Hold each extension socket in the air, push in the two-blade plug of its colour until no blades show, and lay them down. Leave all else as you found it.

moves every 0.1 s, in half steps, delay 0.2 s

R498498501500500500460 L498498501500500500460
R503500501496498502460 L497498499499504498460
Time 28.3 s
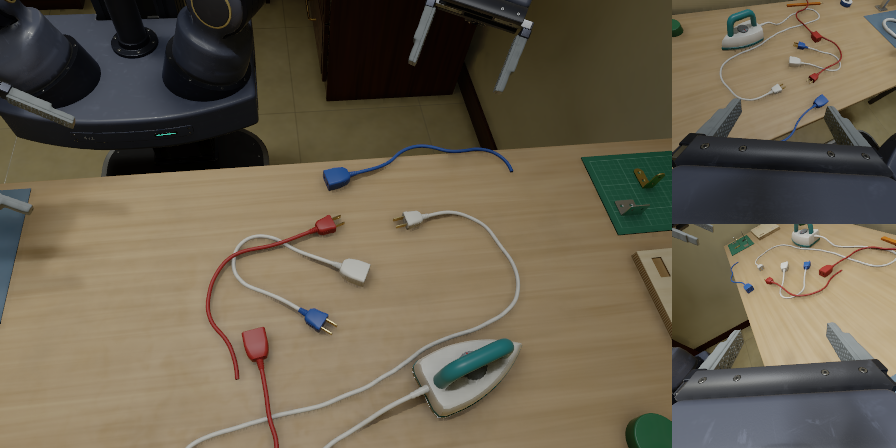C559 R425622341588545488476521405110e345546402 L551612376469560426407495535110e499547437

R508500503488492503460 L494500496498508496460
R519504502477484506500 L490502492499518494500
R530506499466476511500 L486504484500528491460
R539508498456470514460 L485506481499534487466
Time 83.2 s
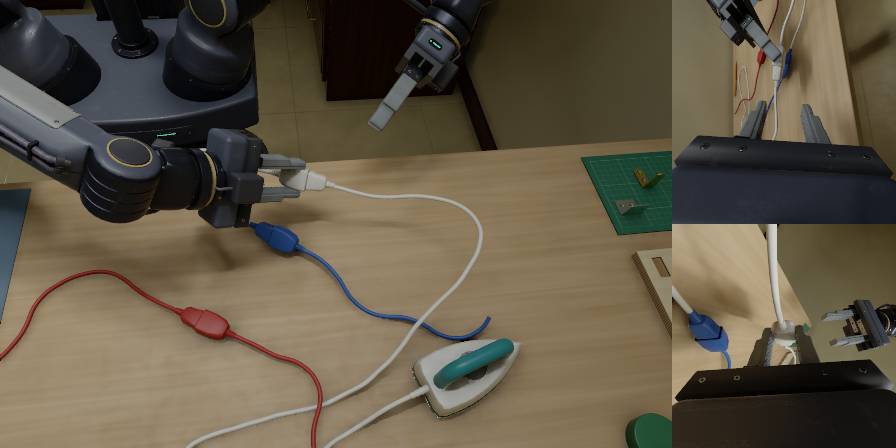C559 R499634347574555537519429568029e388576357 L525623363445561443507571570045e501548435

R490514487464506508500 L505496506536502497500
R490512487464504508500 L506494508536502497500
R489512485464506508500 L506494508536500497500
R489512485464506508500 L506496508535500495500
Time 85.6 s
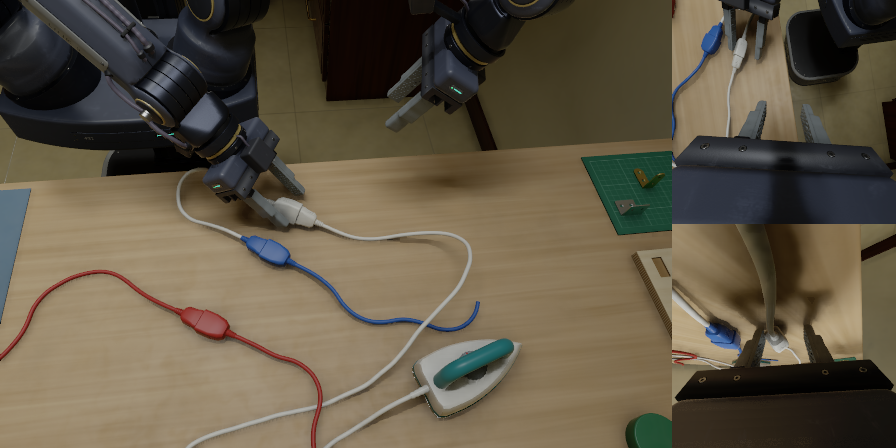C559 R497651347563574476535500594050e404559386 L530620367450587505510500599045e510554423

R480450509
R473434512
R465424516
R459424521
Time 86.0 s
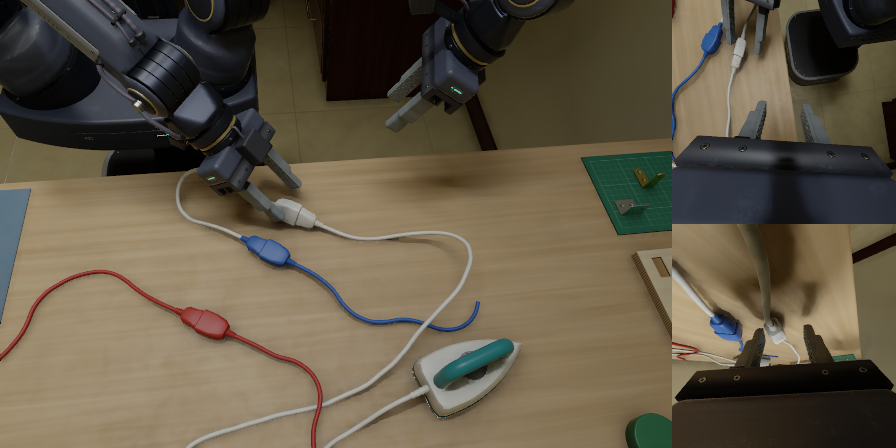C559 R494644348563574476535500594050e398554389 L530620367450587505510500599045e510554423

R455426527
R453432528
R463452521
R475468513
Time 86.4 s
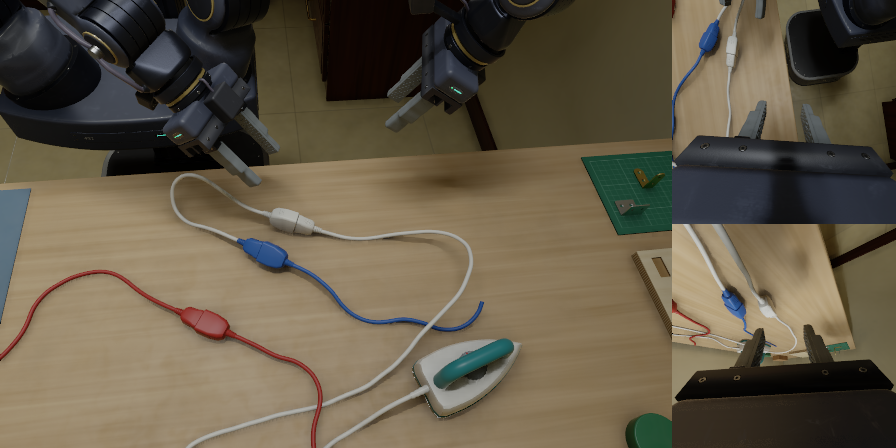C559 R486629352563574476535500594050e385547397 L530620367450587505510500599045e510554423

R488484508
hold
hold
hold
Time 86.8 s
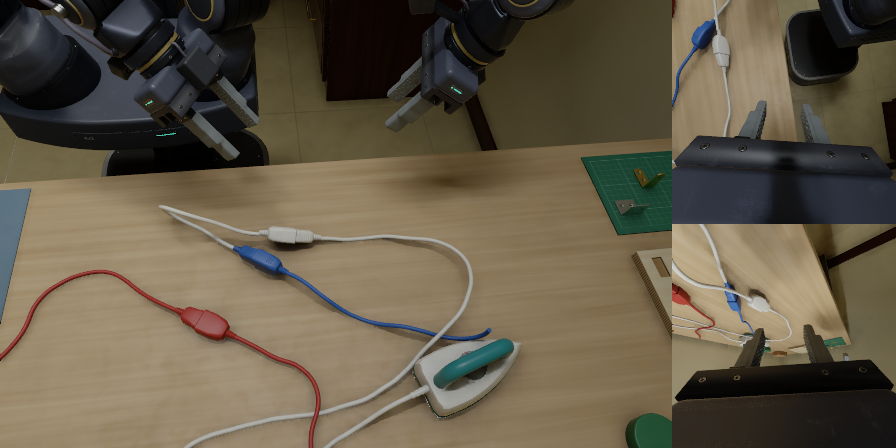C559 R481623355563574476535500594050e381545400 L530620367450587505510500599045e510554422

hold
hold
hold
hold
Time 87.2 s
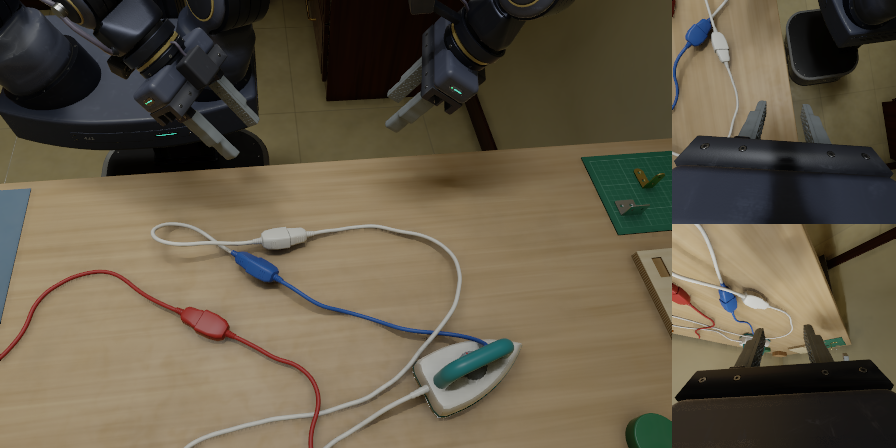C559 R481623355563574476535500594050e381545400 L530620367450587505510500599045e510554423

hold
hold
hold
hold
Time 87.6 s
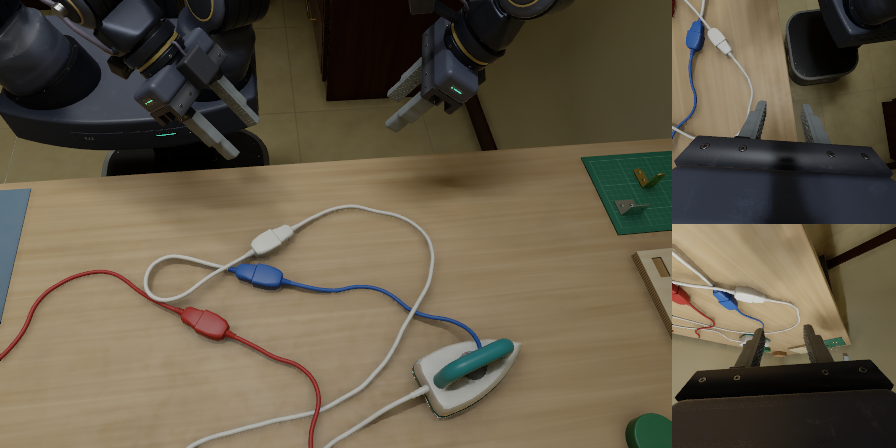C559 R481623355563574476535500594050e381545400 L530620367450587505510500599045e510554423

hold
hold
hold
hold
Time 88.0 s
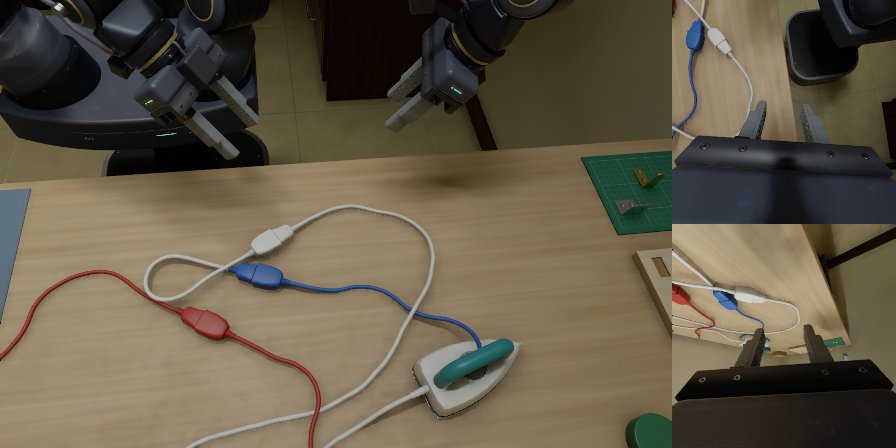C559 R481623355563574476535500594050e381545400 L530620367450587505510500599045e510554423

hold
hold
hold
hold
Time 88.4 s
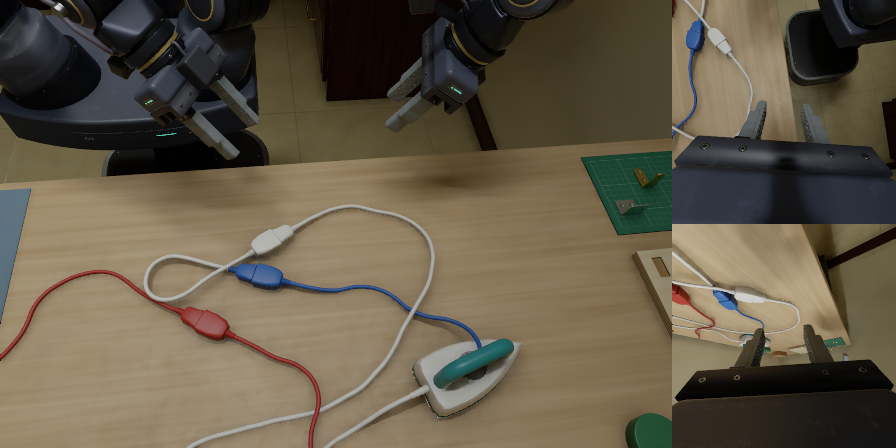C559 R481623355563574476535500594050e381545400 L530620367450587505510500599045e510554423

done
